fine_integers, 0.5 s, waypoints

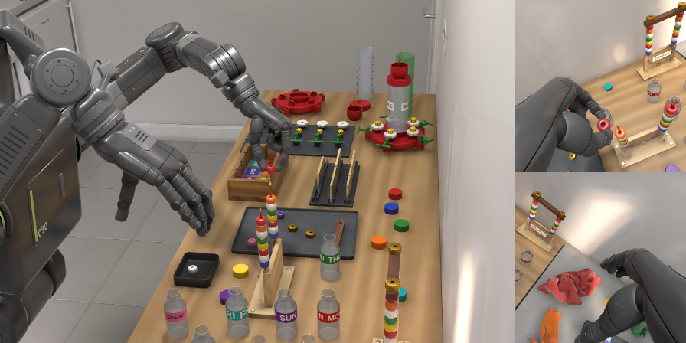R 436 -302 432, 0 0 -100, 100 0 0, 96, tips 15 -12 123, 21 106 124, 4 106 125, -13 107 122, -28 104 102. L 484 182 267, 0 -34 -94, -100 1 0, 7, tips 15 -32 124, 15 -63 125, 7 -45 63, -10 -42 56, -22 -41 51. Base. Camera 745 -1081 914, -20 87 -46, 98 20 -5
43600,-30182,43237,22201,22209,-28,9600,1495,-1203,12306,2111,10564,12424,395,10632,12533,-1254,10668,12163,-2815,10435,10223,48445,18232,26684,20244,-20384,3587,673,1517,-3249,12420,1522,-6323,12484,653,-4522,6276,-1049,-4245,5609,-2190,-4146,5107,0,0,0

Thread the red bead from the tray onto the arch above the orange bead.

43647,-30280,43193,22208,22215,-31,9600,1492,-1200,12307,2112,10562,12425,393,10631,12533,-1256,10666,12164,-2816,10434,10224,48407,16317,25556,20241,-20391,3580,0,1617,-4271,12132,1631,-5362,12190,650,-4457,6256,-1071,-4270,5578,-2116,-4059,5169,-3,2,-1
